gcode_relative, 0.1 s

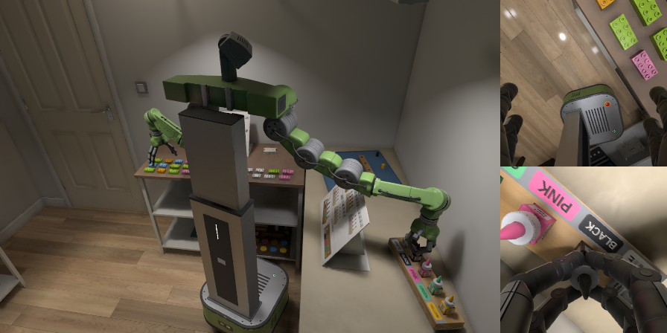R 87 -797 97, 0 0 -100, 31 95 0, 0, tips 19 -6 146, 18 9 146, -18 8 147, -18 -7 146. L 77 543 187, 0 0 -100, 96 -30 0, 126, tips 18 74 147, 18 -74 147, -18 -74 147, -18 74 147. Base. Camera -957 -690 1061, 72 45 -54, 50 -86 -5

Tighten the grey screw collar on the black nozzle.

T1 G91 G1 X-0.8 Y-0.2 Z-0.2 A0.0 B0.0 C-12.4 S0.0
